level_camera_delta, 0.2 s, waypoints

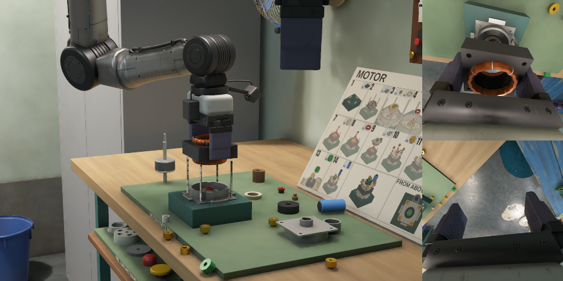R 93 58 708, 0 100 0, -10 0 -99, 94. L -2 276 1217, 0 100 0, 42 0 -91, 78. Base. Camera 418, 0 21 98, 100 0 0

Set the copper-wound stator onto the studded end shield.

R500500500 L500500500500500500488
